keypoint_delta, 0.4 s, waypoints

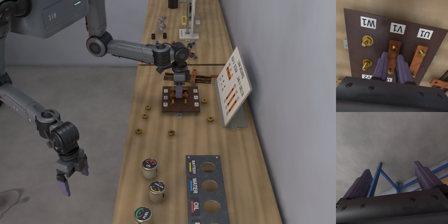R -329 942 888, 0 100 0, 43 0 90, 94. L 41 925 1416, 0 100 0, 2 0 100, 21. Base. Camera 1775, -1 59 81, 100 1 0

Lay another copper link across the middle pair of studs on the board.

L500502500501500479501500521 B500500500
